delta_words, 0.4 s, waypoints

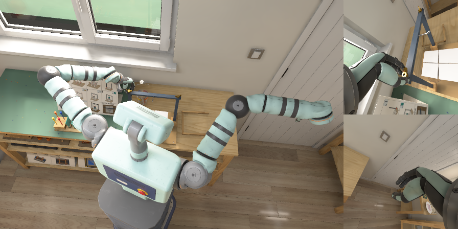R 622 870 566, 0 100 1, 51 -1 86, 22, tips 12 22 104, 20 56 105, 5 57 105. L -168 1138 881, -1 100 -6, -73 -5 -68, 17, tips 13 -24 105, 21 -55 105, 5 -53 105. Base. Camera 1486, 6 84 54, 100 -7 0

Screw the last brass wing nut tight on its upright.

R right 0 tipaway 0 open 1t500500500i500500500m500500500 L left 1 up 19 away 1 tipaway 3 ccw 10 open 1t500500500i499500500m501498501 B500500500
